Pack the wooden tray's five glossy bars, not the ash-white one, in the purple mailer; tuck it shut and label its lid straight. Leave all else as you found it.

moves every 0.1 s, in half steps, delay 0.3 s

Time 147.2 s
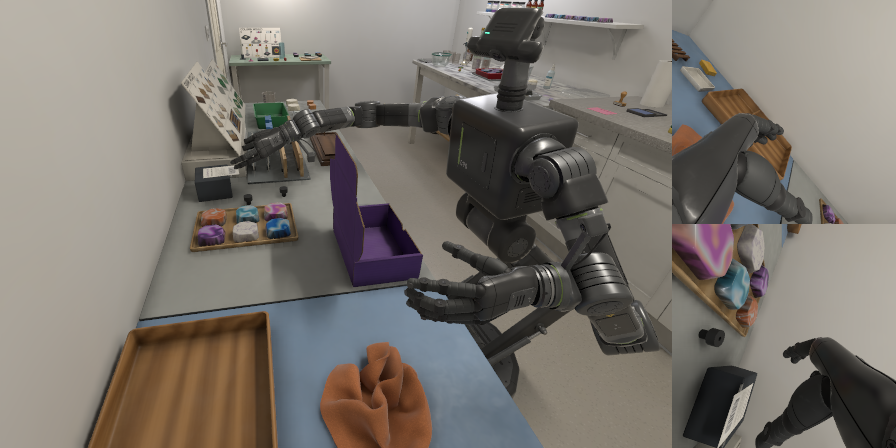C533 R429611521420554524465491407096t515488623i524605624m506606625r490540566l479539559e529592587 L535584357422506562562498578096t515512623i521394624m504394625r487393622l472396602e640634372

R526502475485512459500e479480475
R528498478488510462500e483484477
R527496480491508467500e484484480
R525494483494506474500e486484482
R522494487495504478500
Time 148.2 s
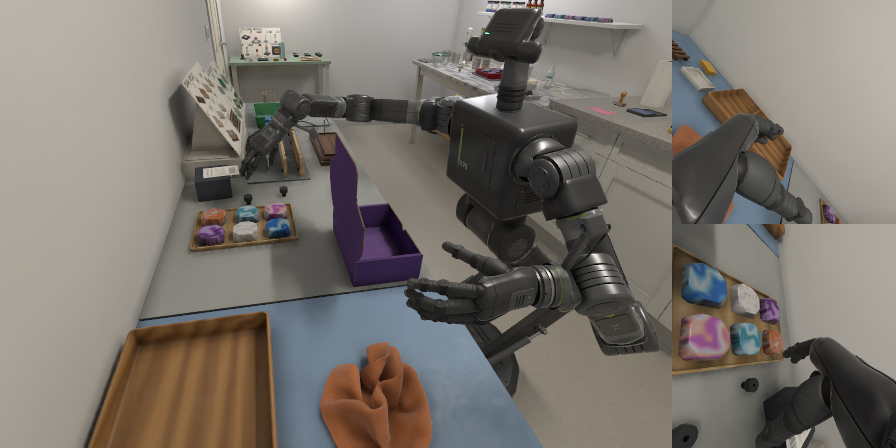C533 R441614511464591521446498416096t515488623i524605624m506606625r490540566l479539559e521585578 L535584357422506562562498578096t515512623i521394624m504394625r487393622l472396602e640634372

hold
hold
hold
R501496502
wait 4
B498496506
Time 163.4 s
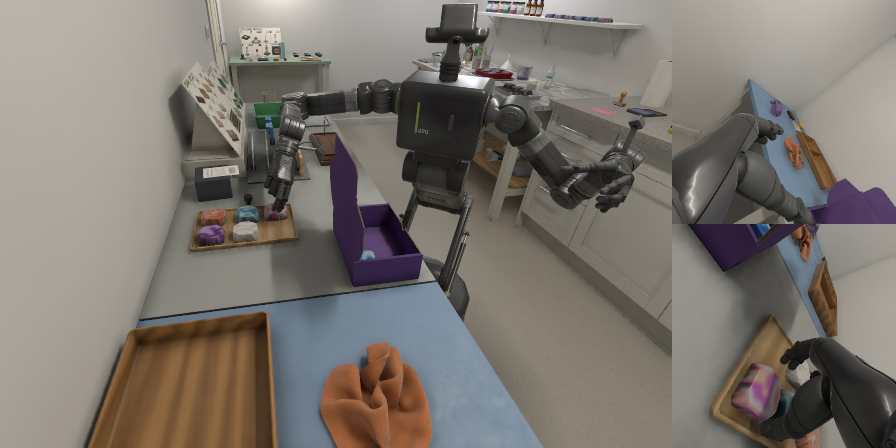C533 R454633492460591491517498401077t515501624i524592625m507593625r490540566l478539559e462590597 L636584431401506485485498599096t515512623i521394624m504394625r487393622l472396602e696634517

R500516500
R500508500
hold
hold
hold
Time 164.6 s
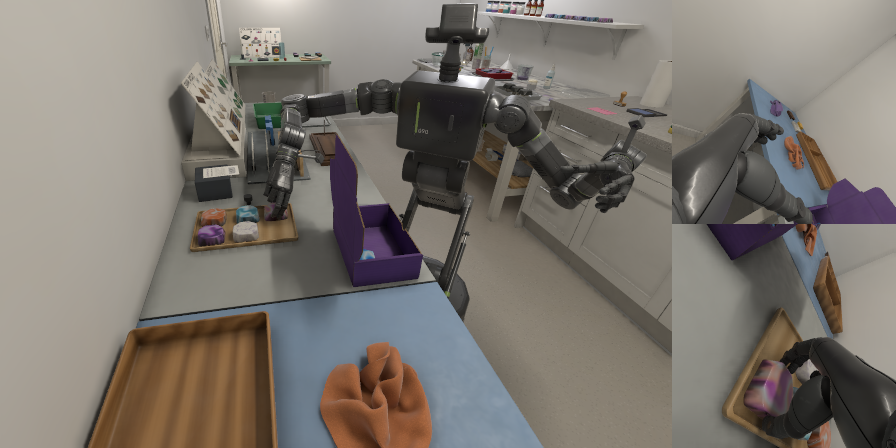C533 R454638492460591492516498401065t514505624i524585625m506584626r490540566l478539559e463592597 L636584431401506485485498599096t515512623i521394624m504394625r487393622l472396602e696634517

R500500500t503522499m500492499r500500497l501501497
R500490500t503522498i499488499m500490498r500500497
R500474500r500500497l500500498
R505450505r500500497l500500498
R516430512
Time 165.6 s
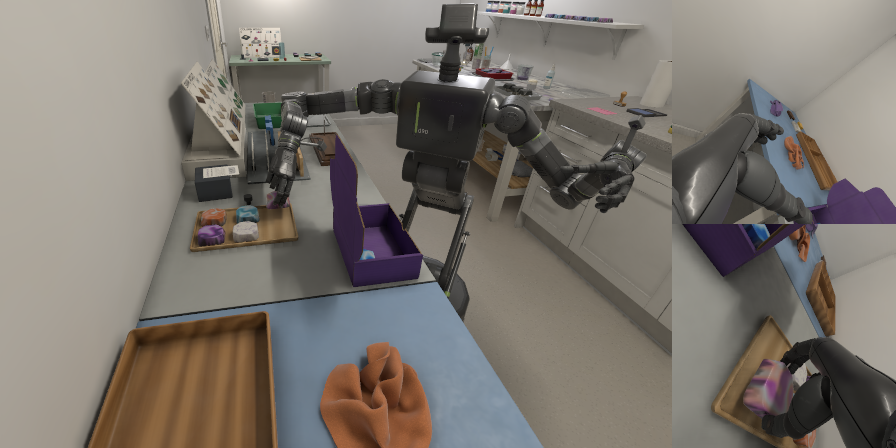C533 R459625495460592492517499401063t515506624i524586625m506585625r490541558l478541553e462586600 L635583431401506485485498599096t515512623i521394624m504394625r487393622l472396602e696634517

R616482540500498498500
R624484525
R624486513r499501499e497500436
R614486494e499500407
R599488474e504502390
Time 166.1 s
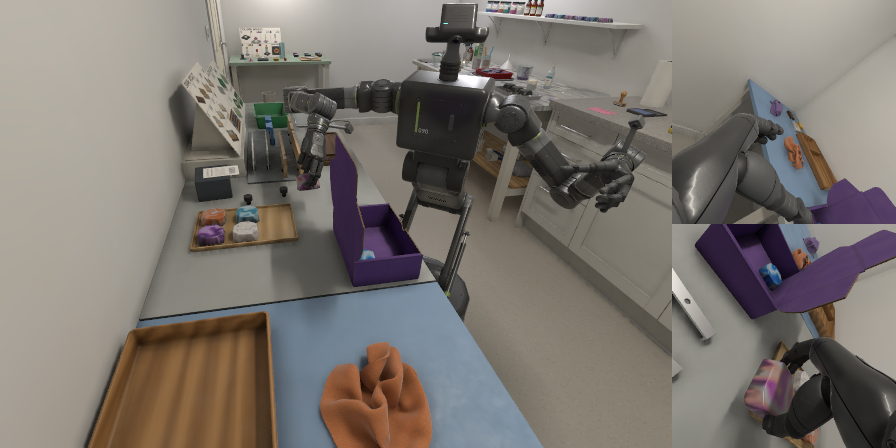C533 R488618507462592491519498402063t515506624i524586625m506585625r490542556l478542551e462585602 L636583431401506485485498599096t515512623i521394624m504394625r487393622l472396602e696634517

R575492444
R553498416
R534498391
R527500379500500502500
R521500376
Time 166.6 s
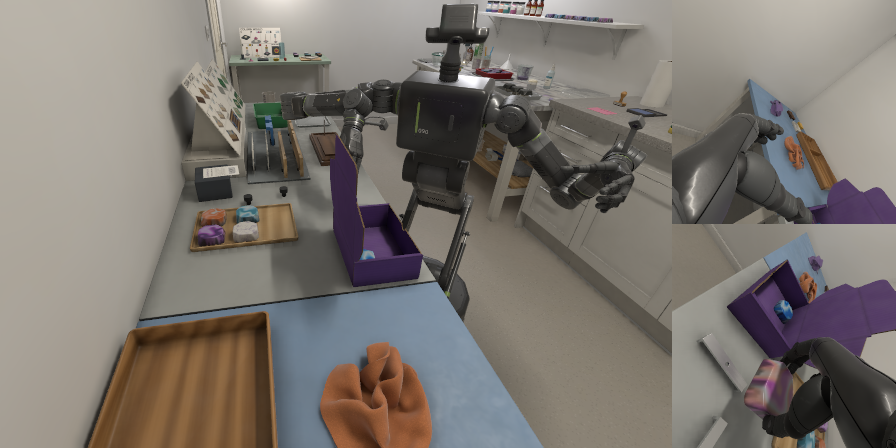C533 R509616501462592491519498402063t515506624i524586625m506585625r490543556l478542550e464586576 L636584431401506485485498599096t515512623i521394624m504394625r487393622l472396602e696635517

R519500375e547496404
R517500387
R515498403498498501500
R510498431
R504498456
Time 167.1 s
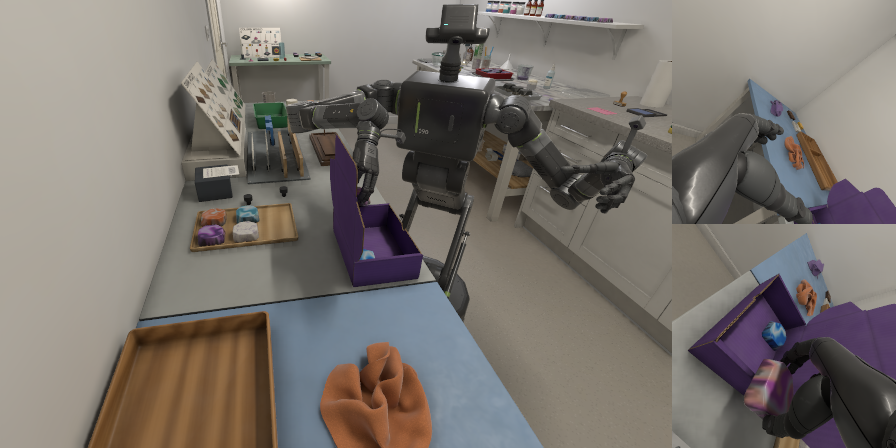C533 R516616471461592492518500402063t515506624i524586625m506585625r490543556l478542550e475586550 L636584430401506485485498599096t515512623i521394624m504394625r487393622l472396602e696634517

R501498480
hold
hold
hold
hold
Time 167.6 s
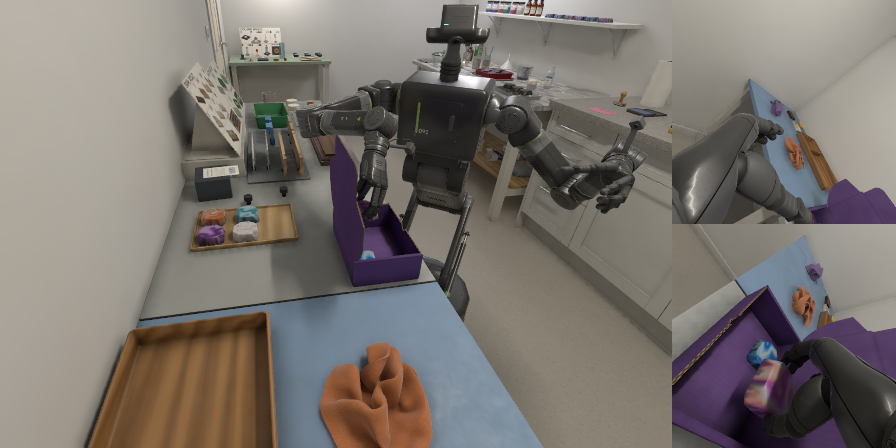C533 R518616457460591491519499402063t515506624i524586625m506585625r490543556l478542550e481586543 L636584430401506485485498599096t515512623i521394624m504394625r487393622l472396602e696634517

hold
hold
R497496503
hold
R499496504
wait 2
R496510501
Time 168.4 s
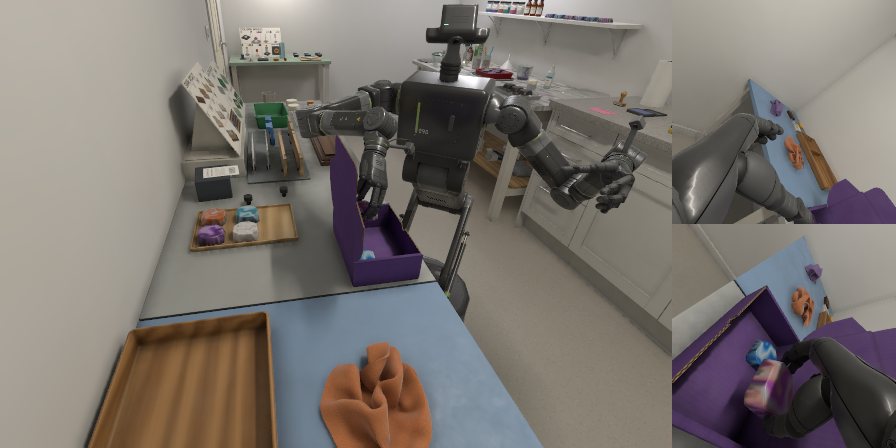C533 R518616457460591491519499402063t515506624i524586625m506585625r490543556l478542550e481586544 L636584430401506485485498599096t515512623i521394624m504394625r487393622l472396602e696634517

R492524500
R486546499
R482560496
R481568495
R482566496498500501500e500530510
R488558499e500524510
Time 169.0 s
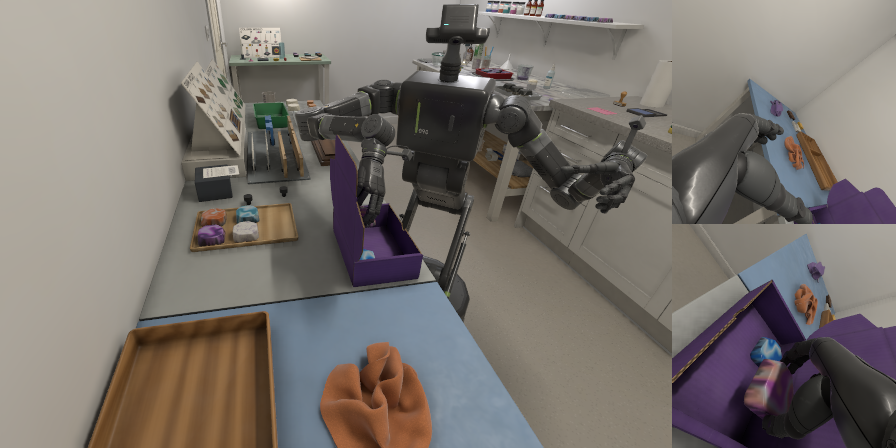C533 R516624456460591491519499402063t515506624i524586625m506585625r490543556l478542550e480591545 L636584430401506485485498599096t515512623i521394624m504394625r487393622l472396602e696634517

R494548501e501520506
R498532501
R498516501
R500504502
hold
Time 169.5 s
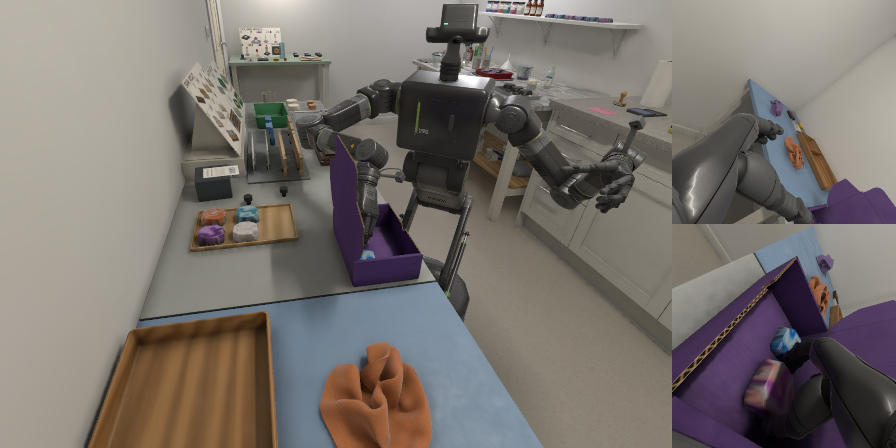C533 R513638455460591490519498402063t515506624i524586625m506585625r490543556l478542550e480597547 L636584430401506485485497599096t515512623i521394624m504394625r487393622l472396602e696634517

hold
hold
R500498502
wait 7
R498500501500500498500t502515499i500492500m500494499
R497502503t501504500i500498500m500498500
R497492503500500498500t500499500i500501500m500501500
R499478504t500499500i500501500m500501500
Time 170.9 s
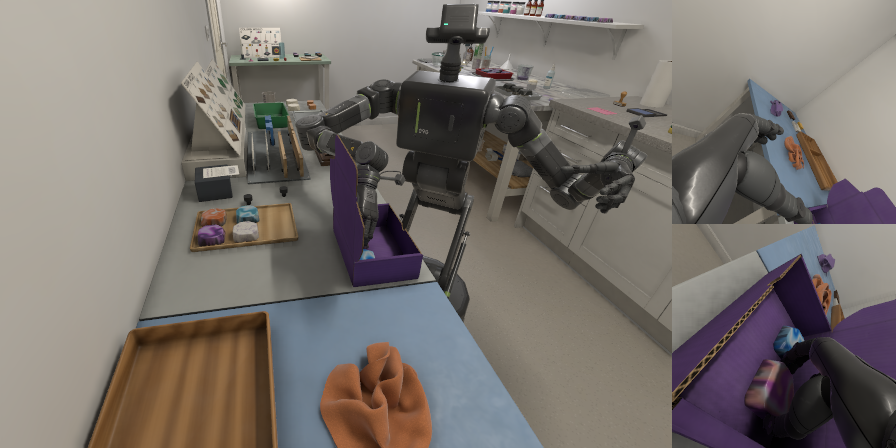C533 R513639455460591490519498402063t514506624i524586625m506585625r490543556l478542550e480597547 L636584430401506485485498599096t515512623i521394624m504394625r487393622l472396602e696634517

R503452503t500499500i500502500m500502500
R510428509t500498500i500502500m500503500
R515418524t500496500i500506500m500506500r500499502l500499502
R514422544t501497500m500505500r500499504l500499503
R505442575r501497505l501498506e471472534
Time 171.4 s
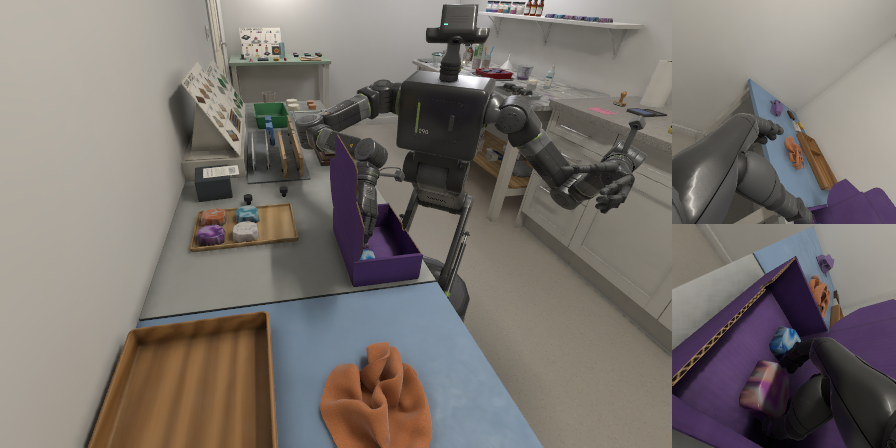C533 R513633456461592491519498402068t514504624i524588625m506587625r490543556l478542550e480594546 L635584430401506485485498599096t515512623i521394624m504394625r487393622l472396602e696634517

R496462604500500498500r500499506l501499503e457480562
R485482624l501498503e451490583
R478492635r500501503l501499503e452496598
R475498638r500500502e456496609
R472500635502500499500r500500502l500500502
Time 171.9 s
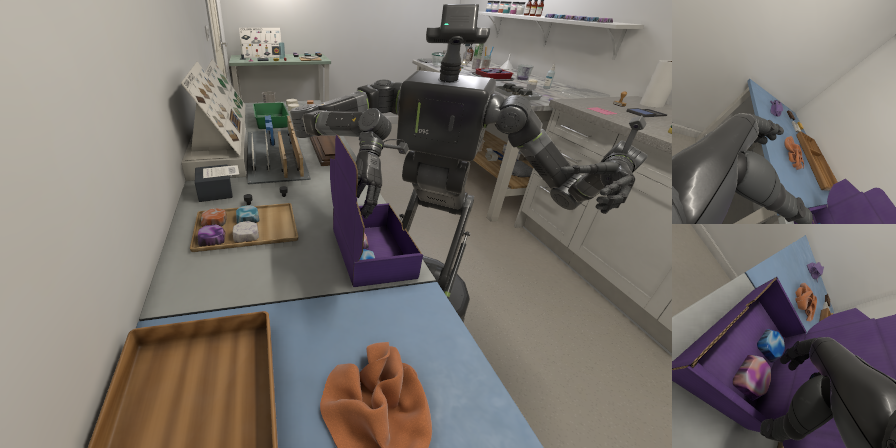C533 R515619472461592490520498402077t515501624i524593625m506592625r490540563l478540556e472588557 L636584430401506486485498599096t515512623i521394624m504394625r487393622l472396602e696634517

R460502616
R443504593l500500501
R416510558502502499500
R393512528
R375514499
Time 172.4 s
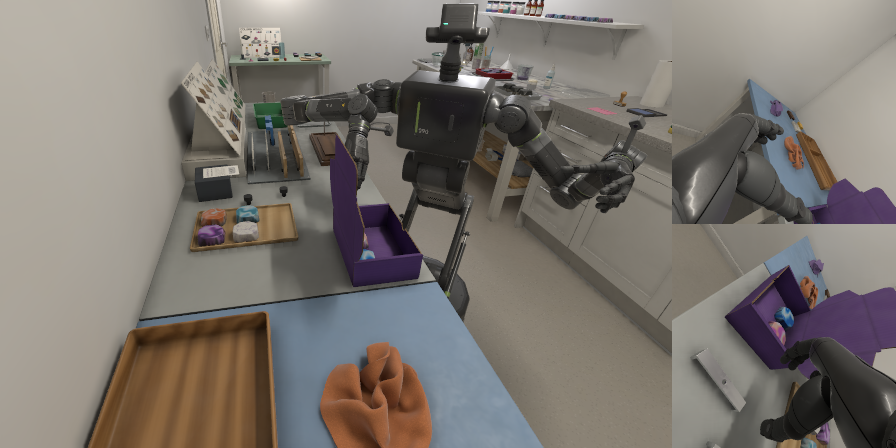C533 R507618503462592490520498402077t515501624i524593625m506592625r490540566l479539559e462587587 L636584431401506486485498599096t515512623i521394624m504394625r487393622l472396602e696634517

R366514485500500498500
R367516472500498498500
R369516463500498498500
R371518453501498496500
R375518448499498496500e496504464
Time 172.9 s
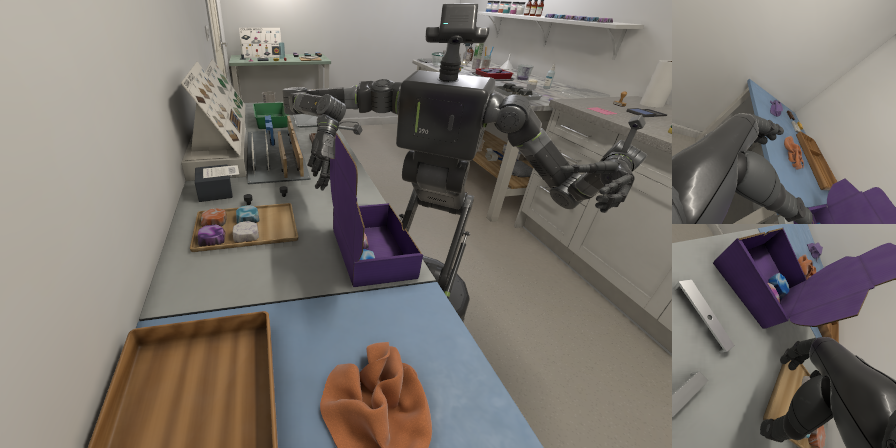C533 R480622506463592491519499402077t515501624i524593625m506592625r490540566l479539559e463585606 L636583431401506485485498599096t515512623i521394624m504394625r487393622l472396602e696634517

R378518444499496496500
R383518446
R402524454500498498500
R424526465
R456524479500498500500
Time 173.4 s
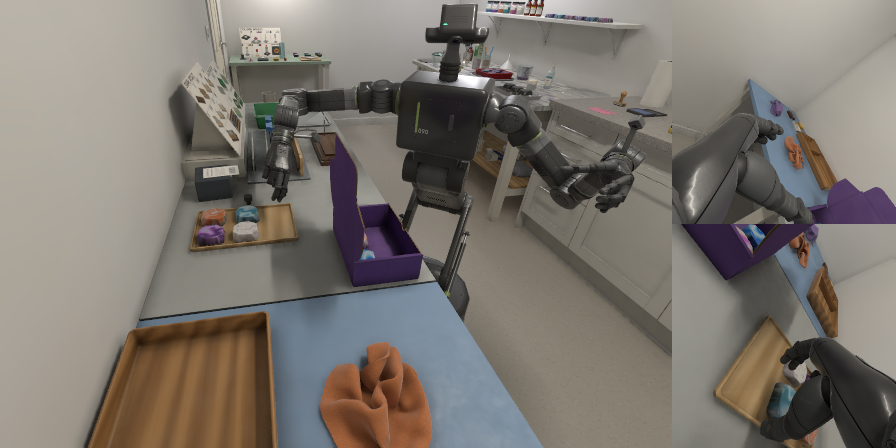C533 R446627493467594491522498402077t515501624i524593625m506592625r490540566l479539559e462587597 L635584431401507485485498599096t515512623i521394624m504394625r487393622l472396602e696634517

R478516491
R492508498
hold
hold
hold
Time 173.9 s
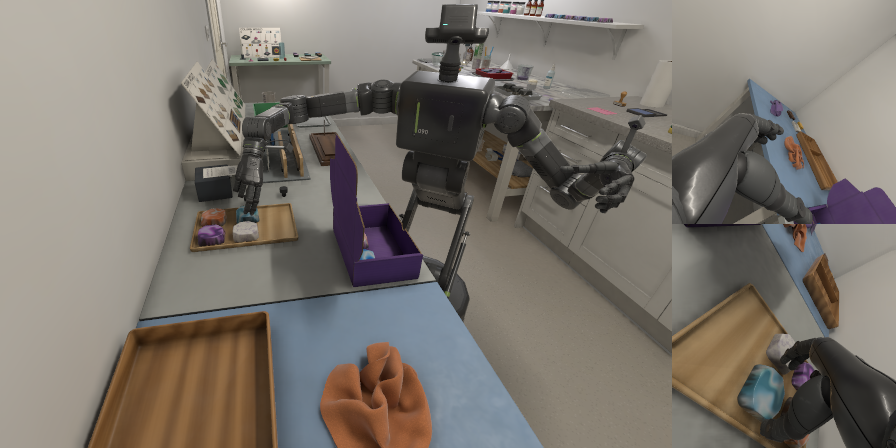C533 R434632488468594491523499403077t515501624i524593625m506592625r490540566l479539559e463590589 L635584431401507485485498599096t515512623i521394624m504394625r487393622l472396602e696634517

hold
hold
R502498500
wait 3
R499504498
R495510497500498500500
R495516497
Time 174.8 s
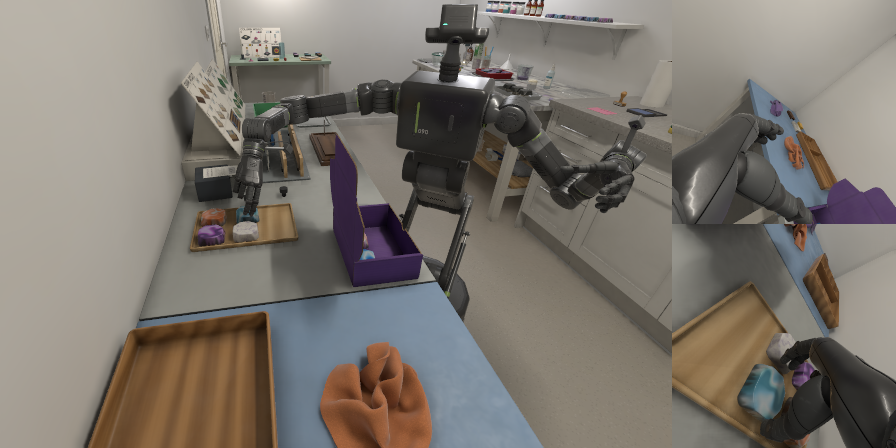C533 R434632487467594491523498403077t515501624i524593625m506592625r490540566l479539559e463590589 L635584431401506485485498599096t515512623i521394624m504394625r487393622l472396602e696634517

R496520499
R498518500
R500514500
hold
hold
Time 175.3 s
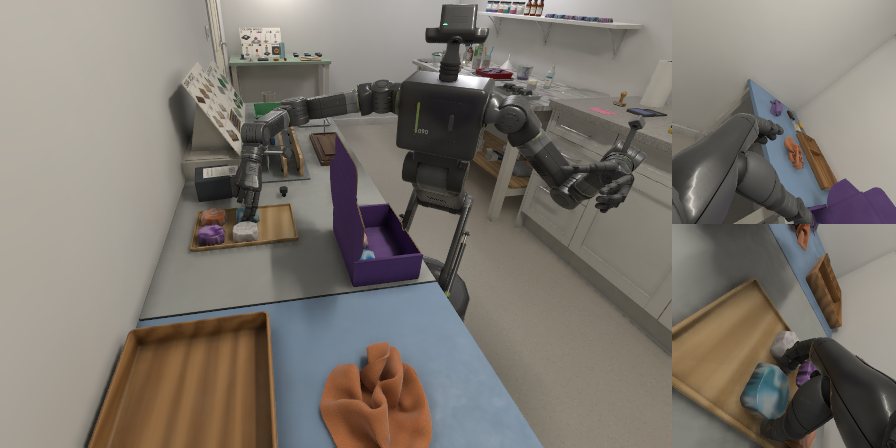C533 R434636487468594491524499403077t515501624i524593625m506592625r490540566l479539559e463592588 L635584431401506485485498599096t515512623i521394624m504394625r487393622l472396602e696635517

hold
R500502502500500502500t500504500i500496500m500497500
R499506504t500509500i500491500m500492500
R499508504t500513500i500487500m500488500
R500506502t500499500i500487500m500488500
Rt501505500i499498500m500499500
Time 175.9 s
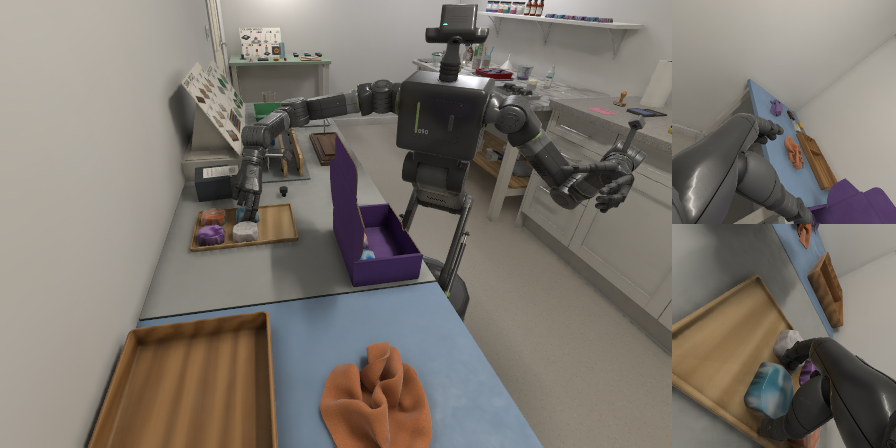C533 R434638487467594491524499403069t515505624i524589625m506589625r490540566l479539559e463592588 L635584431401506485485498599096t515512623i521394624m504394625r487393622l472396602e696634517

R500506502500498500500t502516500i499498500m500499499r500500498l500500498
R500504502t502526499i499496500m500497499r500500497l501500497
R500500500t503524498i499492500m500493499r500500497
R500488500i499489500m499490499r500500497l501501497
R502472500i499488499m499489498r500500497
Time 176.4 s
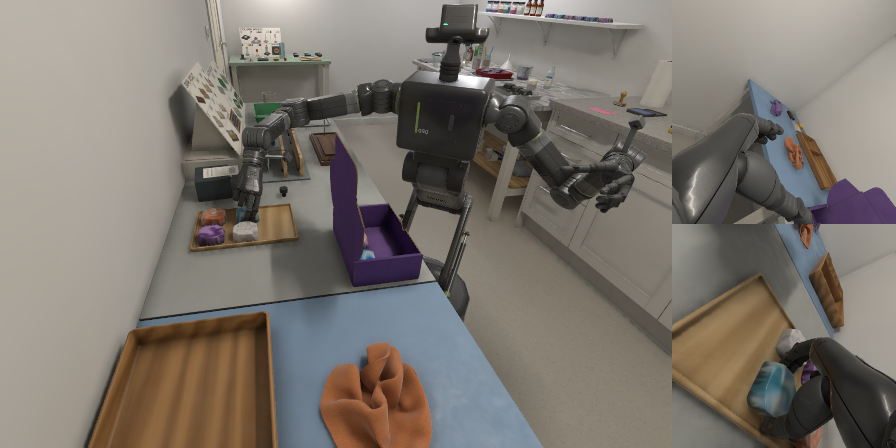C533 R434639487467594490524498403063t514507624i524586625m507586625r490540564l479539558e463593589 L636583431401506486485498599096t515512623i521394624m504394625r487393622l472396602e696634517

R509446504t501521498r500500497l500500498
R522430509r500500497l500500498e495470513
R546428521500502502500
R568440533500504502500i500488500m500490499r500501497l500501498
R592460545499504504500
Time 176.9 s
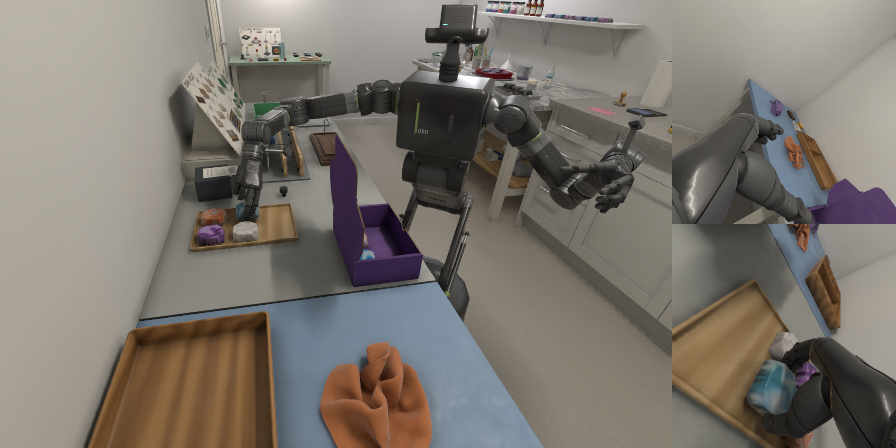C533 R436628488467594490524498403063t515508624i523586625m506586625r490540559l479540553e462589590 L635584431401507485485498599096t515512623i521394624m504394625r487393622l472396602e696635517

R611476551499504504500
R622486556499504504500t500521498r500501499l500501499
R625488554
R626488548500502502500
R628488541r499501499
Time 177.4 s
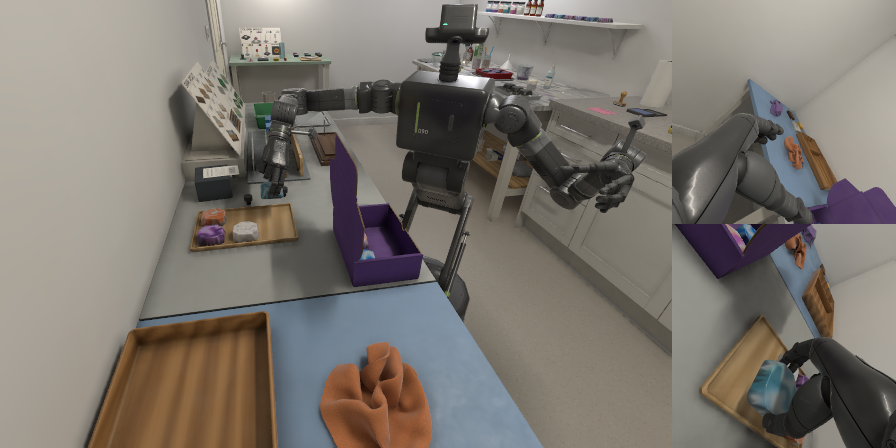C533 R458621498463592490521498402063t515508624i524586626m506586625r490541557l478541552e462585603 L635583431401506486485498599096t515512623i521394624m504394625r487393622l472396602e696634517

R630486531502502500500e498494475
R631486521e496496448
R626486505e494502422
R616488488e497506399
R596490459
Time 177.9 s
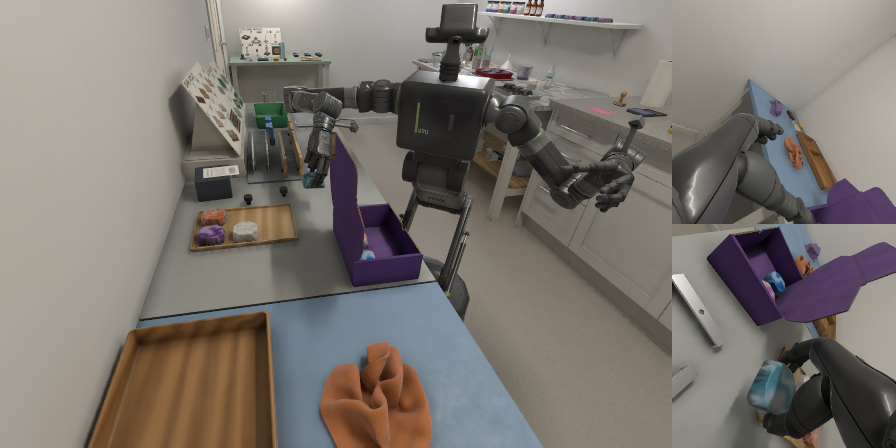C533 R490618508462592490520498402063t515508624i524586626m506586625r490542556l478542551e462584602 L636583431401506485485498599096t515512623i521394624m504394625r487393622l472396602e696634517

R578494430500500498500
R560496401501500496500
R548498384
R540500376501500496500
R538500373e553498391
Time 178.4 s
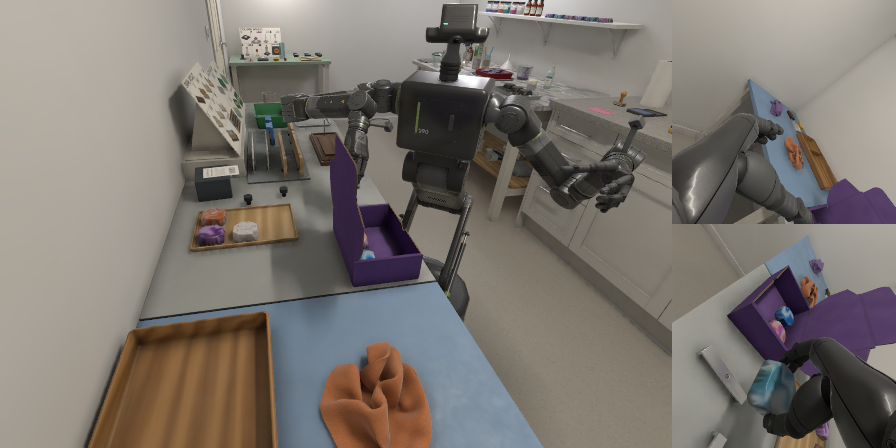C533 R514616493463593491519499402063t515508624i524586626m506586625r490542556l478542551e465586572 L636584431401506485485498599096t515512623i521394624m504394625r487393622l472396602e696634517

R536498373499498498500e557494400
R538498373499498498500e561494408
R534498385e562496420
R527498402497500497500e556494435
R519498430497500497500
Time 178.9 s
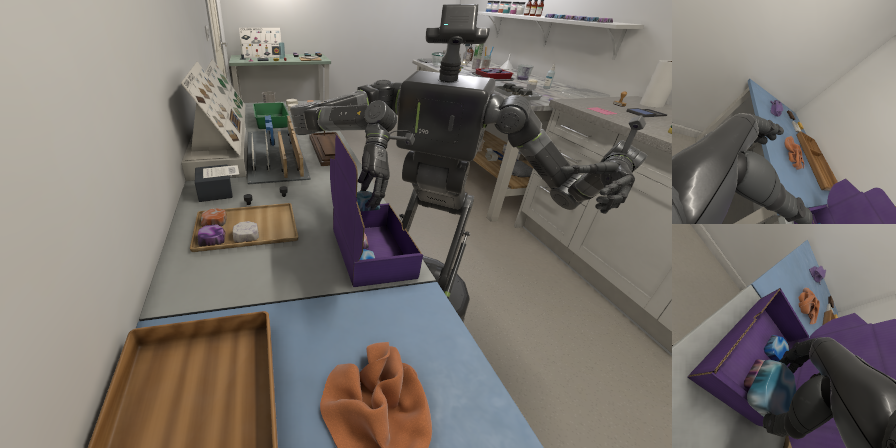C533 R525617461465594493520500402063t514508624i524586626m506586625r490542556l478542551e479586545 L636584430401506485485498599096t515512623i521394624m504394625r487393622l472396602e696635517

R510498457
R503498480
R499496494
hold
hold
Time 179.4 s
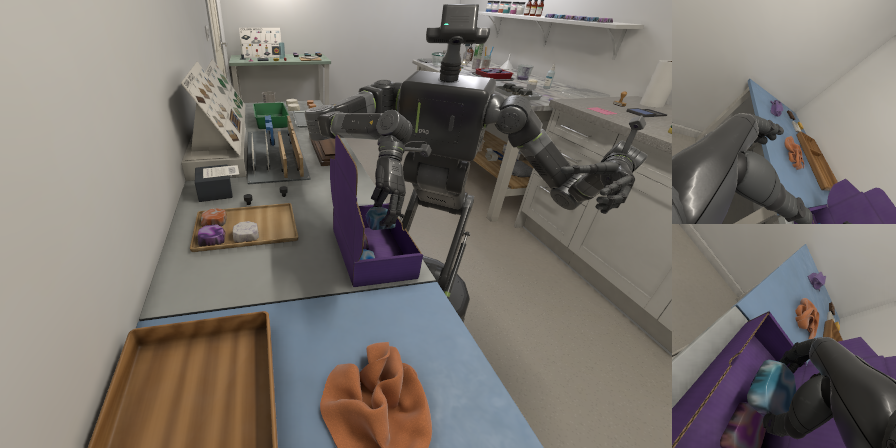C533 R529617448466594492519499402063t514508624i524586626m506586625r490542556l478542551e489585535 L636584430401506485485498599096t515512623i521394624m504394625r487393622l472396602e696634517

hold
hold
R497498503
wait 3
R501508502
R506522501
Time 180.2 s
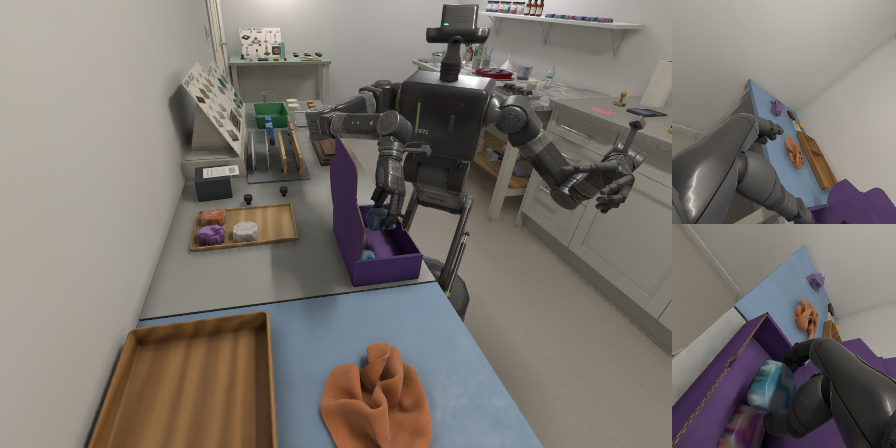C533 R528617448466594492520498402063t514508624i524586626m506586625r490542556l478542551e489585535 L636584430401506485485498599096t515512623i521394624m504394625r487393622l472396602e696634517

R512544501
R518558500
R518566500
R516564502
R510556502
R505546503
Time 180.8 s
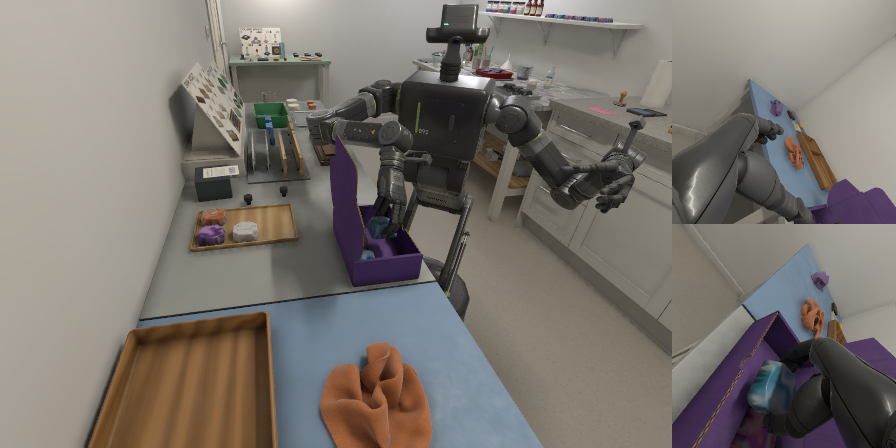C533 R531627447467594492520498402063t514508624i524586626m506586625r490542556l478542551e491591534 L636584430401506485485498599096t515512623i521394624m504394625r487393622l472396602e696634517

R501530502
R501518502
R500504502
hold
hold
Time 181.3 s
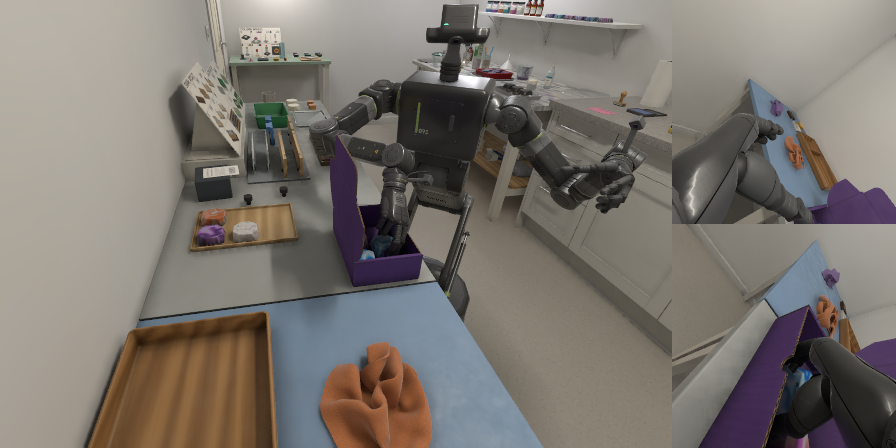C533 R533639447466594492520498402063t514508624i524586626m506586625r490542556l478542551e492597535 L636584430401506485485498599096t515512623i521394624m504394625r487393622l472396602e696634517

R500500502t501511500i499494500m500495500
R500498502500502498500t501500500i500499500m500499500
R500488502t500499500i500501500m500501500
R498474501t500499500i500502500m500502500e499480496
R493448503t500499500i500502500m500502500
R486426505t500498500i500503500m500503500
R477420519t500495500i500504500m500505500r500500503l500500502
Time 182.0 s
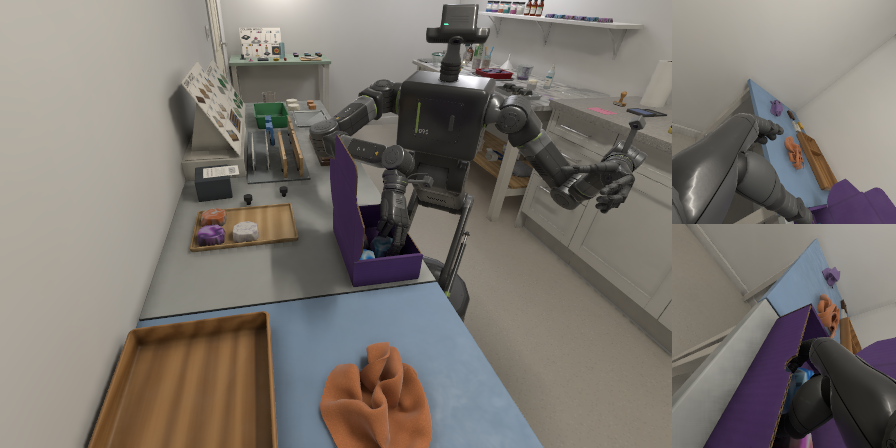C533 R533638447467594492519499402066t514506624i524587626m506587626r490542556l478542551e492596534 L636584430401506485485498599096t515512623i521394624m504394625r487393622l472396602e696634517

R466422539r500499504l500499503
R459442570501500502500t501497500i500502500r501497504l501497504
R456464599r500499505l501498505e437482565
R457482619500500502500r500499504l500500503e433492583
R458492632499500504500r500500504l500501503e432498595
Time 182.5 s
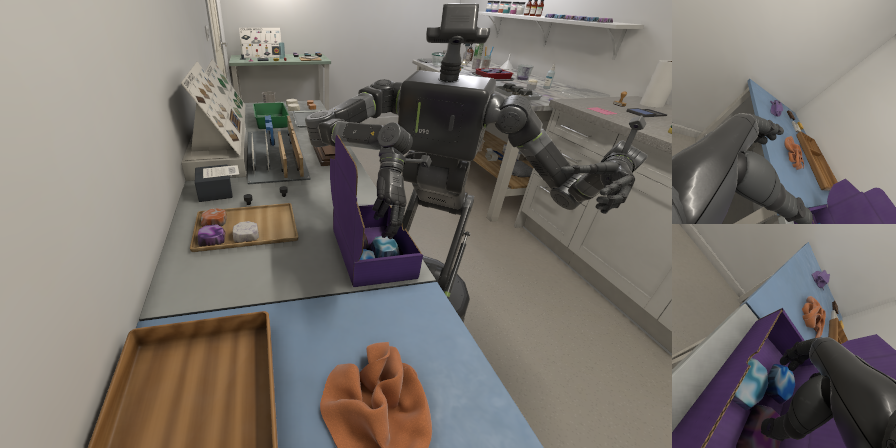C533 R528621452467594492519498402076t514501624i524592626m506593626r490542559l478541554e485588539 L636584430401506486485498599096t515512623i521394624m504394625r487393622l472396602e696634517

R459498636l500500502e441500601
R459500636501500502500r500500502e445498610
R458498634501500502500
R453500629l501500501
R440504607501500502500
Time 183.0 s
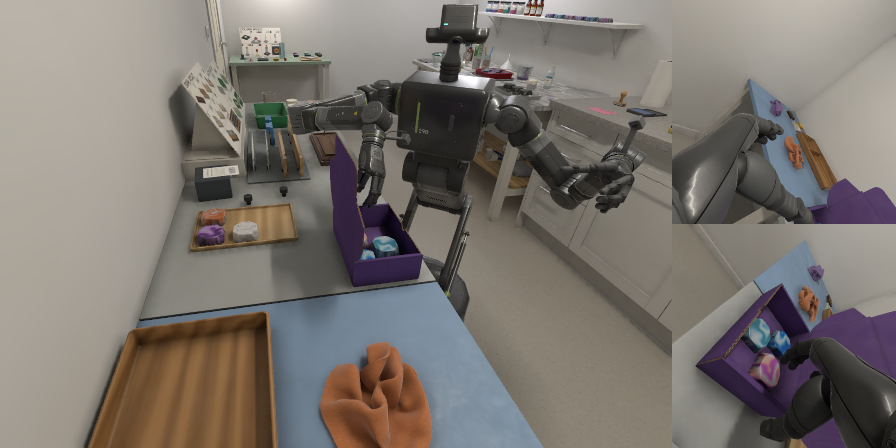C533 R518618482464593491519498402077t515500624i524592626m506593626r490540565l478539559e469587563 L636584431401506486485498599096t515512623i521394624m504394625r487393622l472396602e696634517

R423506580
R399510544
R379512515502502500500
R369514489
R368514475
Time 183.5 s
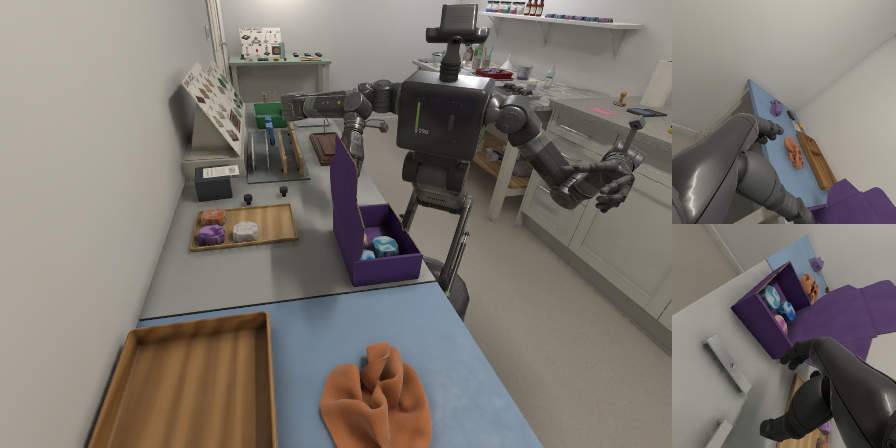C533 R500619508463592490520498402077t515500624i524592626m506593626r490540566l479539560e462586595 L636583431401506486485498599096t515512623i521394624m504394625r487393622l472396602e696634517

R372514457500500502500e501496506
R378512442e499502479
R386510428e497506452
R389510420499502504500e497508434
R393514415
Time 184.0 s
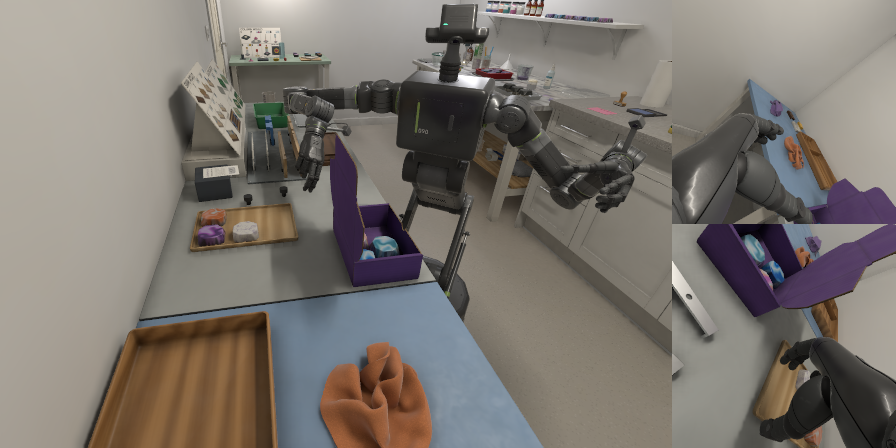C533 R471622502462592492519499402077t515500624i524592626m506593626r490540566l479539560e462585603 L636584431401506485485498599096t515512623i521394624m504394625r487393622l472396602e696635517

R391510413
R391510414497500503500
R394508417497500505500
R403510424
R412508428499500504500
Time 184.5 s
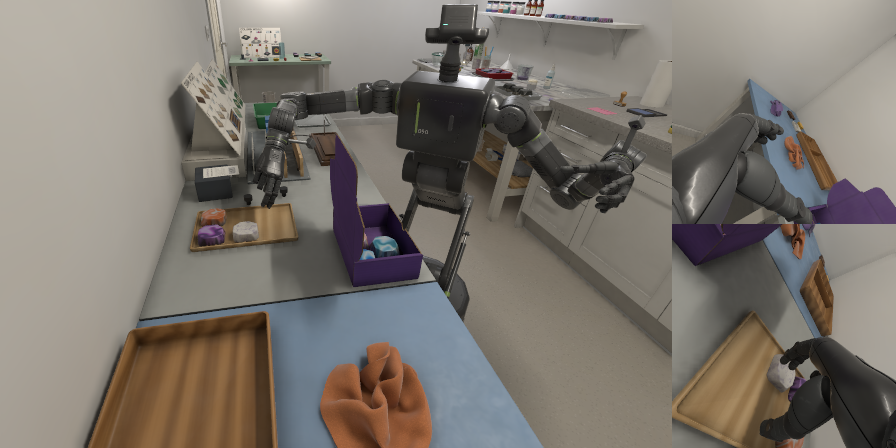C533 R443625482461592492518499402077t515500624i524592626m506593626r490540566l479539560e463588584 L635584431401507485485498599096t515512623i521394624m504394625r487393622l472396602e696635517

R424510439499502504500
R441512453
R453516464
R467516476
R483514486
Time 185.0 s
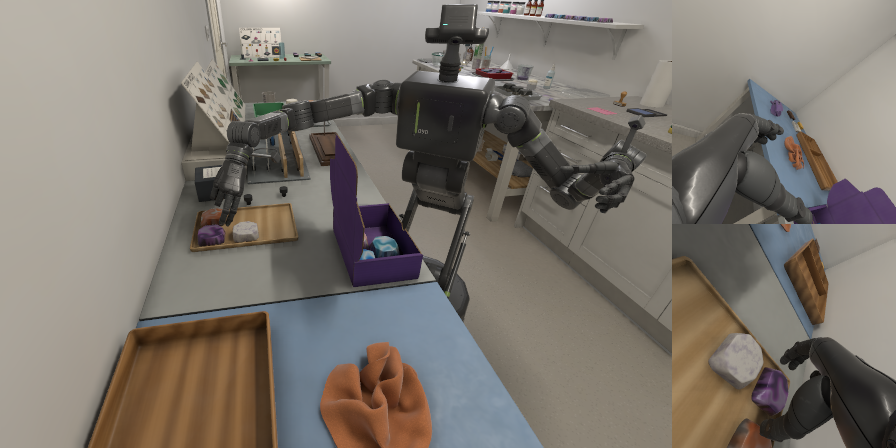C533 R421628465459591492517499402077t515500624i524592626m506593626r490540566l479539560e471588558 L635584430401507485485498599096t515512623i521394624m504394625r487393622l472396602e696635517

R495508495
hold
hold
hold
hold
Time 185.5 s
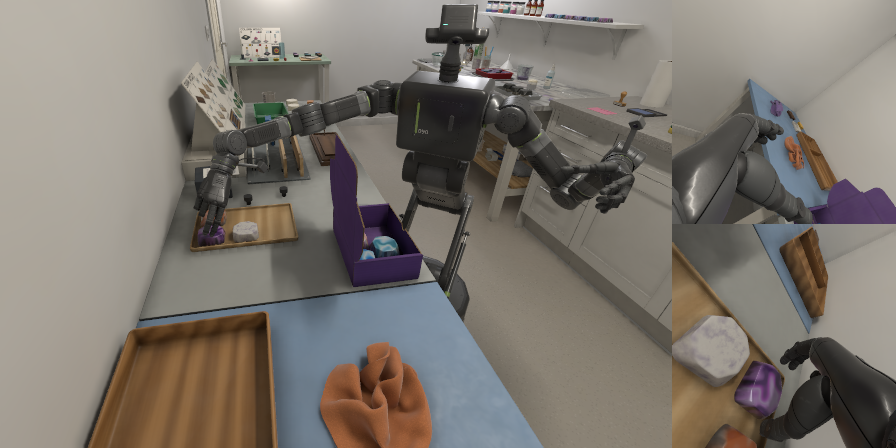C533 R415632461458590491517499402077t515500624i524592626m506593626r490540566l479539560e478586546 L636584430401506485485498599096t515512623i521394624m504394625r487393622l472396602e696635517

hold
hold
R502498500
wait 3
R500502500500498502500
R498508500500496502500
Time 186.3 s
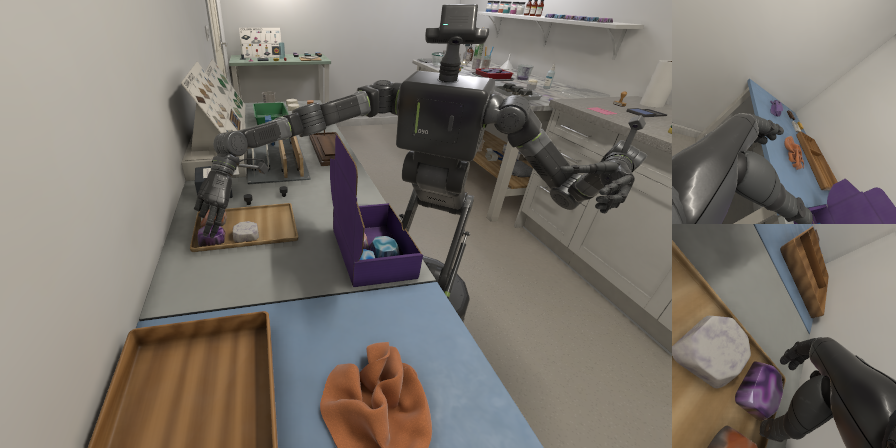C533 R415632460458590491517499401077t515500624i524592626m506593626r490540566l479539560e478586546 L635584430401506485485498599096t515512623i521394624m504394625r487393622l472396602e696635517

R498516500500496502500
R500520500
R500518502e511502486
R499514504e511498486
Re508498492
R501502502
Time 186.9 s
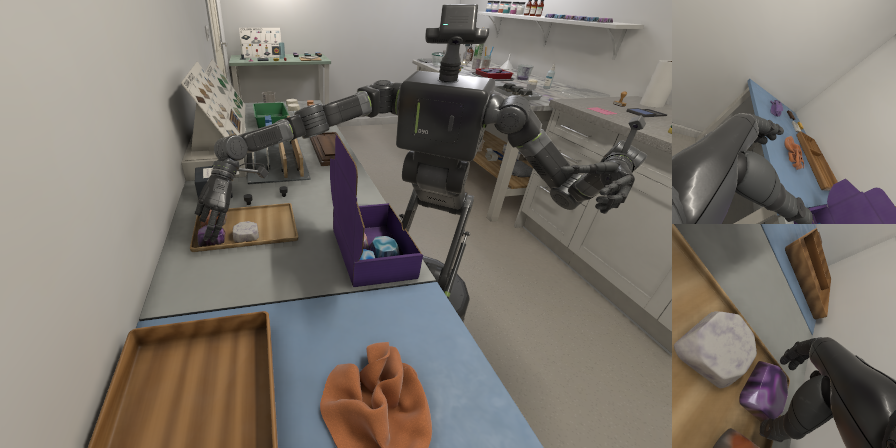C533 R415636460457590490519499402077t515500624i524592626m506593626r490540566l479539560e481586543 L635584430401506485485498599096t515512623i521394624m504394625r487393622l472396602e696635517

hold
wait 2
R500496502
Re506496493
hold
hold
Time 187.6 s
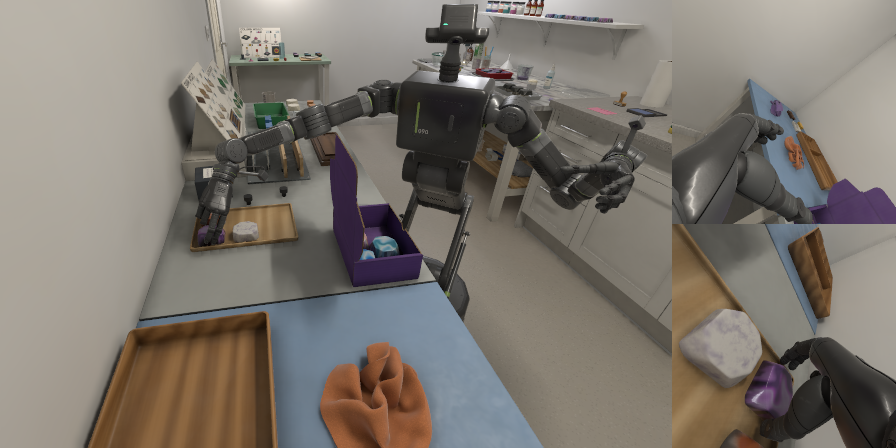C533 R414637460457590490519499402077t515500624i524592626m506593626r490540566l479539560e482586542 L635584430401506485485498599096t515512623i521394624m504394625r487393622l472396602e696634517

hold
hold
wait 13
R501502504498500500500t500504500i500497500m500496500e500494498
R501504504t500510500i500491500m500490500e498486500
R503506503t500512500i500489500m500488500e499506498
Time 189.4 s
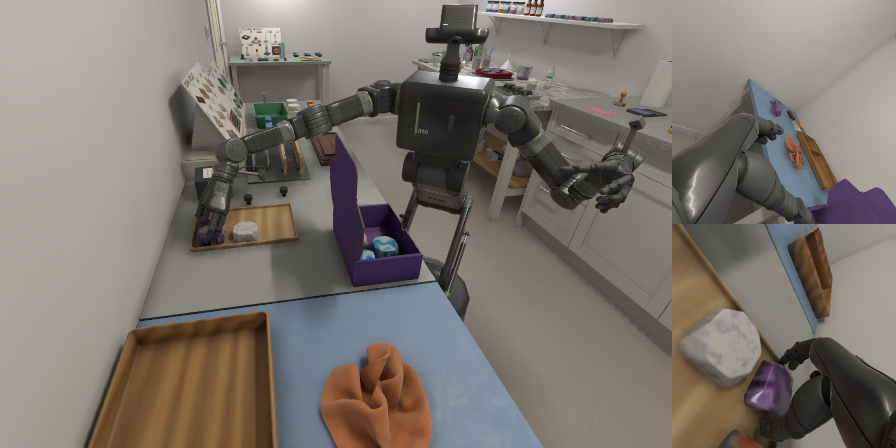C533 R414637460457590490519499402077t515500624i524592626m506593626r490540566l479539560e483586541 L635584430401506485485498599096t515512623i521394624m504394625r487393622l472396602e696635517

R505510503500498498500t500511500i500489500m500488500e502528499
R503510505t501503500i499500500m500500499e504532499
Rt502513500i500498500m500498499r500501498l500500498e505528497
Rt503521499i499495500m500494499r500500497
R492506517t503521498i499491499m500491498r500500497l501500497
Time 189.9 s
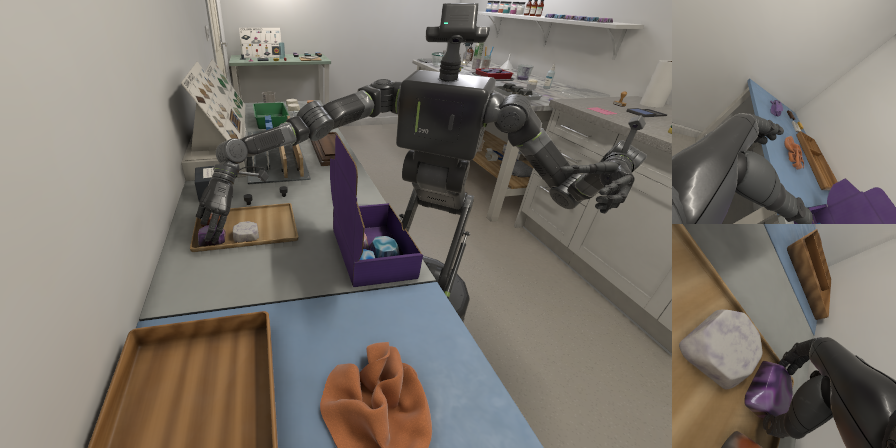C533 R416637459457590488521497402062t514506624i524584626m506583626r490540566l479539560e483587541 L636584431401506485485498599096t515512623i521394624m504394625r487393622l472396602e696634517

R493494511t502520498i499488499m500489498r500500497
R495480505m500488498r500500497l501500498
R499462506r500500497l500500498
R506446510r500500497l500500498
R517446514t501520498m500493499l500500498e520560494
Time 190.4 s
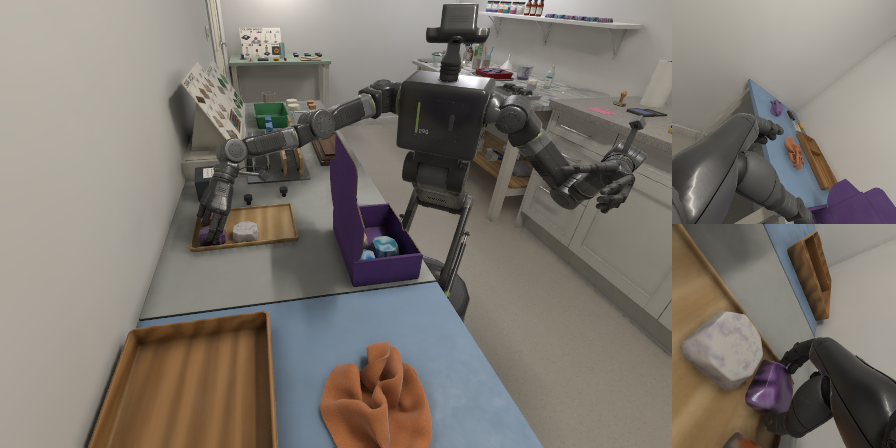C533 R415637460458590489520498402060t515509624i524586625m506585625r490540562l479539556e483587540 L636584430401506485485498599096t515512623i521394624m504394625r487393622l472396602e696634517

R527450523r500501497l500501498e521564499
R542458532e524576502
R552466541500500498500
R566474553501502496500r499501499l500501498e526586519
R579484564e528590529
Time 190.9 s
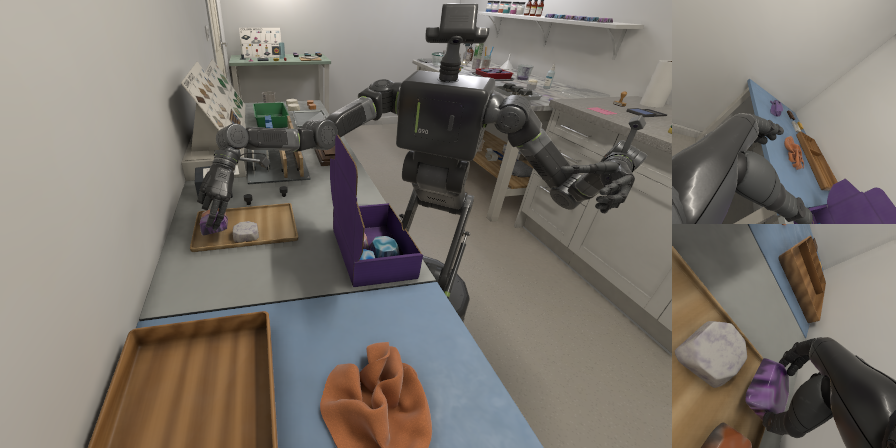C533 R418626463458590489520498402059t515509625i524586625m506582625r490541558l479540553e489602539 L635584430401506486485498599096t515512623i521394624m504394625r487393622l472396602e696634517

R592492573501500496500e522594546
R601490577r500502499e525586549
R606492583e522578553
R610492584501500496500e520566554
R610494584503500495500
